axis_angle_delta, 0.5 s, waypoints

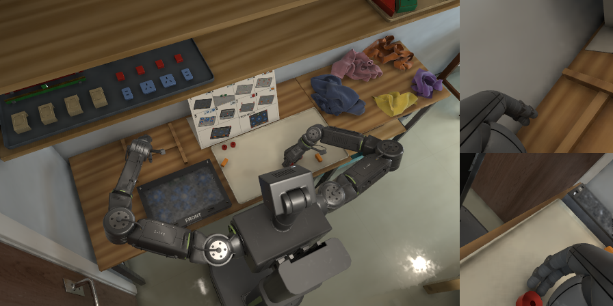R 334 -282 16, 0 0 -100, -12 99 0, 35, tips 13 16 104, 20 63 106, 5 63 105, -8 34 56, -18 32 50. L 599 284 124, 0 0 -100, -97 25 0, 81, tips 13 11 103, 20 -89 104, 5 -90 105, -9 -33 55, -18 -33 50. Base. Camera -126 304 1362, 41 -23 -88, -42 -91 4

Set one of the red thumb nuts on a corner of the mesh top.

right position: 0.0 0.0 0.0; rotation: -0.37 -0.45 0.81 0.7; gripper: 2.2; thumb: 0.0 0.6 0.0; index: 0.0 -0.8 0.0; middle: 0.0 -0.6 0.0; ring: 0.0 0.0 0.0; little: 0.0 0.0 0.0
left position: 0.0 0.0 0.0; rotation: -0.97 -0.11 0.22 0.4; gripper: 8.0; thumb: 0.1 0.0 0.0; index: 0.0 0.0 0.1; middle: 0.0 0.0 0.0; ring: 0.0 0.0 0.0; little: 0.0 0.0 0.1
base: 0.0 0.0 0.0
